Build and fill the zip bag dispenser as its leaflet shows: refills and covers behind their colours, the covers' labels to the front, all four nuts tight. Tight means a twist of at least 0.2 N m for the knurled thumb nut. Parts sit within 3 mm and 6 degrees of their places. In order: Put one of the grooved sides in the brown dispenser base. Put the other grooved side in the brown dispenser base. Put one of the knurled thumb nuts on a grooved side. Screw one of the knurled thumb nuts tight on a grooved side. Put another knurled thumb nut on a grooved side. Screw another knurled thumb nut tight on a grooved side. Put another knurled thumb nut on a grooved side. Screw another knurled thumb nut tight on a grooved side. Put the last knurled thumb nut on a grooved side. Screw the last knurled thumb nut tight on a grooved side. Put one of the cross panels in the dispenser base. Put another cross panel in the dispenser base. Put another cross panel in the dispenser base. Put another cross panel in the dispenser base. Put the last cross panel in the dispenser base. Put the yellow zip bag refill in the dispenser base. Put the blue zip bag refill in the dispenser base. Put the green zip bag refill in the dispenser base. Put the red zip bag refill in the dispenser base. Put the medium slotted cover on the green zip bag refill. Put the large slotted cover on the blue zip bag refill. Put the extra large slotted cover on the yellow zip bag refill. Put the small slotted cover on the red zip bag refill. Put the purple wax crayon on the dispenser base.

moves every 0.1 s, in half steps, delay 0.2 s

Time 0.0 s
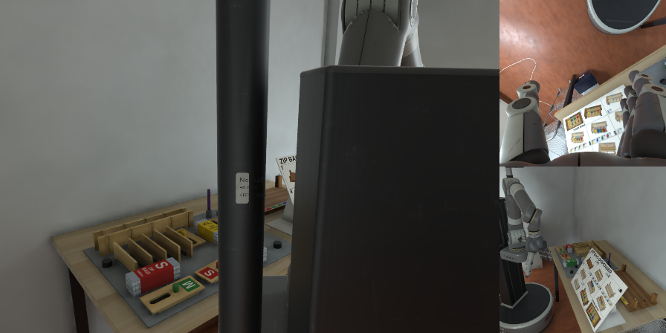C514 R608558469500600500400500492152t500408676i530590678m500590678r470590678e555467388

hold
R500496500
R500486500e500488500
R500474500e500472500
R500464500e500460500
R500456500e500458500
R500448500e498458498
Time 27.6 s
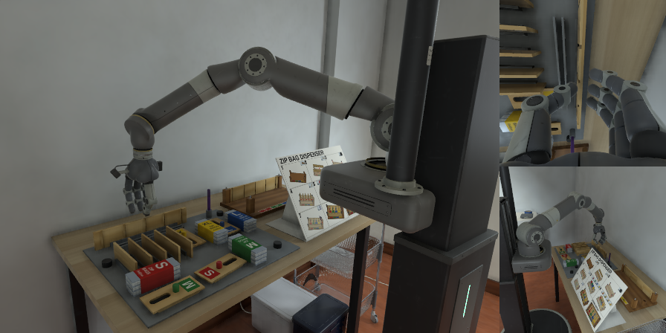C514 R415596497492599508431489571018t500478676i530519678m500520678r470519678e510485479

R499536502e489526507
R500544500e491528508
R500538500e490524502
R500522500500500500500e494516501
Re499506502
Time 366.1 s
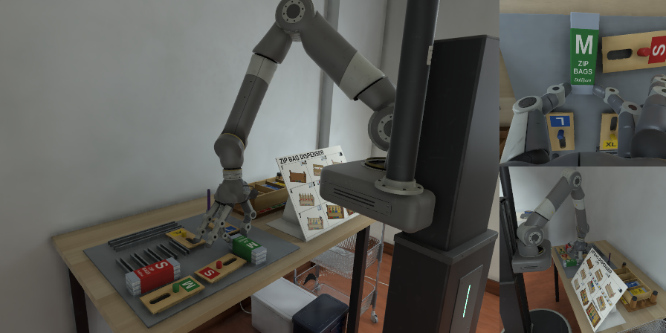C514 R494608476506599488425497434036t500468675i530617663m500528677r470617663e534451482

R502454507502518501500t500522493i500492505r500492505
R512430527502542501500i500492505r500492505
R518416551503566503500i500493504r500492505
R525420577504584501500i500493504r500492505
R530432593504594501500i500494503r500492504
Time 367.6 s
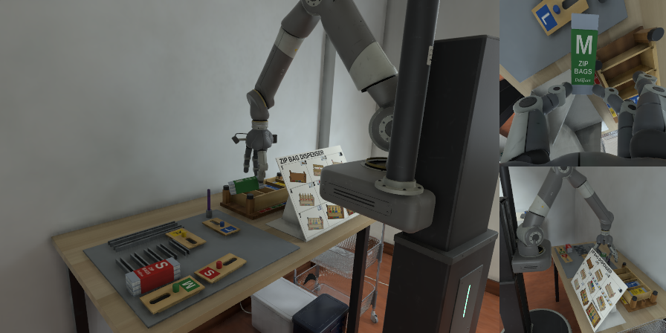C514 R514576543503600502498498600035t500469675i530596676m500528677r470595676e549439479

R534510614499586494500
R531516602499574494500
R522518572500552497500
R511518540501530498500
R505512519503514500500
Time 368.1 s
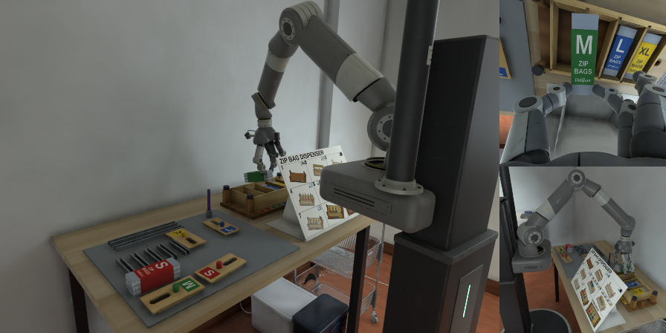C514 R522579571509600496567497574035t500469675i530596676m500528677r470595676e538455494

R502506507502506501500
R503502503
hold
hold
R498498499
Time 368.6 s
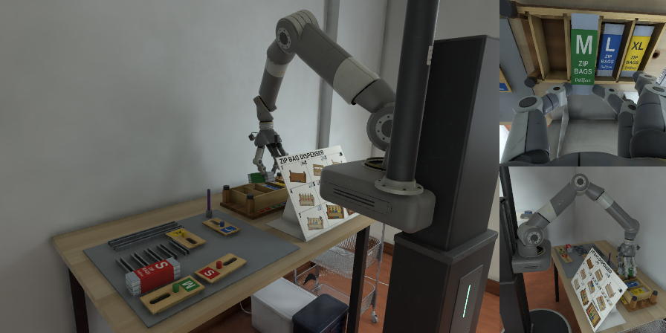C514 R523581574508600496573497569035t500469675i530596676m500528677r470595676e537457496

hold
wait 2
R500502500
R498508499
R498522499
R500538497
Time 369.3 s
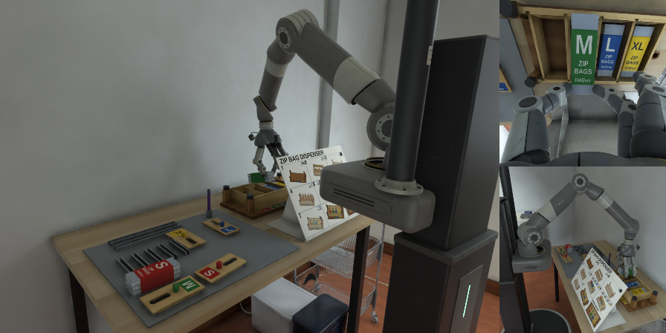C514 R523581574508600496573497569035t500469675i530596676m500528677r470595676e536458496

R501552498
R500560500
R500554500
R500538500
R502518501
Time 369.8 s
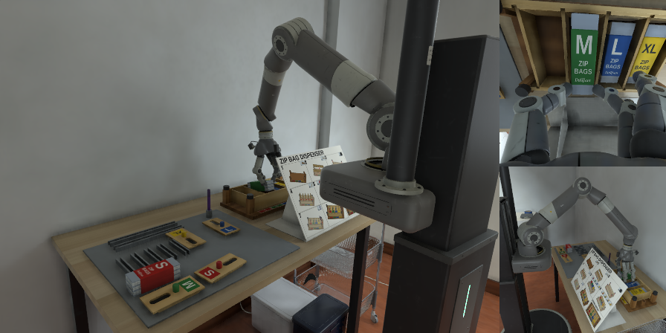C514 R523594573508600496572497569035t500469675i530596676m500528677r470595676e533465501

hold
R499500502
R496500502
hold
R499498502
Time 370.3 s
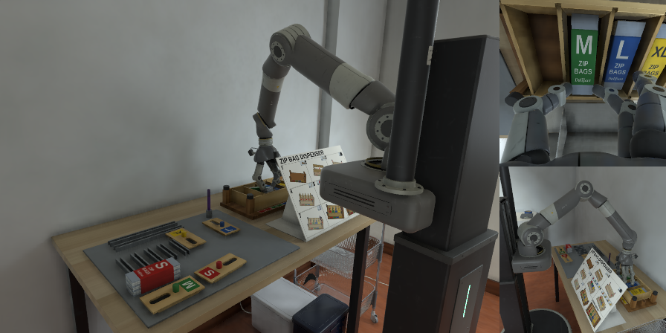C514 R523598574508600496573497569035t500469675i530596676m500528677r470595676e533466502

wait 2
R499500502t500516495i500499500m500475491
Rt500506499m500491498
Rt500499500i500501500m500501500
Rt500498500i500501500m500502500
Rt500497500m500502500
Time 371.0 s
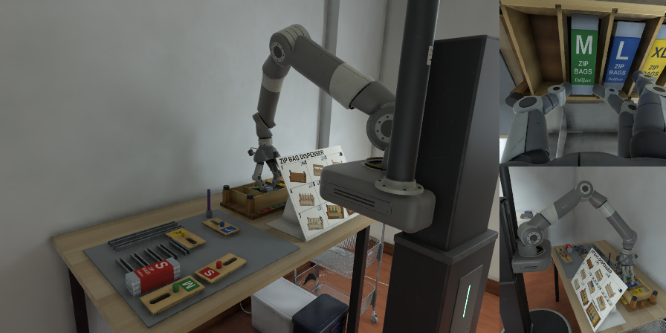C514 R523598574508600496573497569038t500468675i530596676m500529678r470595676e533466502

Rt500497500m500502500
Rm500502499
Rt500498499
Rt500499500i500512494m500502500r500512494
Rt500499500i500517490m500502501r500520489
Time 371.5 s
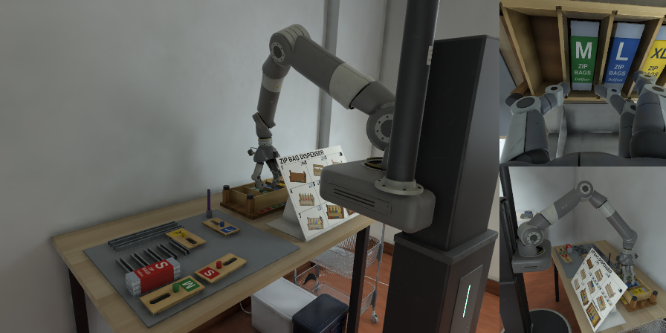C514 R522598574508600496572497569046t500464675i530596676m500533677r470595676e533466502

Rt500499501i500515491m500502501r500520488
Ri500511492r500516489
Ri500510492r500511491
Rt500499500i500505496r500507494
R501496498i500506495r500504496
